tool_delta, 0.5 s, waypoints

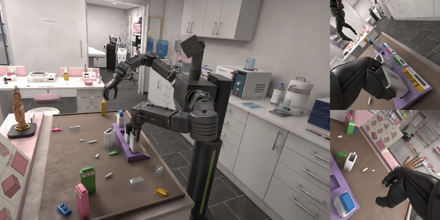R -294 385 1138, 0 100 0, -70 0 -71, 36, tips 12 15 105, 18 63 106, 4 63 106, -11 64 103, -23 65 92. L -101 486 864, -1 100 -1, 43 -1 -90, 57, tips 13 -8 105, 18 -78 106, 3 -77 105, -10 -76 102, -22 -75 92. Base. Camera 1452, 4 35 93, 99 -10 0

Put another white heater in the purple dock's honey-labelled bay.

R500500500500500500501t500500500i500500500m500500500r500500500l499500500 L500500514501501500485t500483498i500507501m500508500r501502500l500499499 B500500500
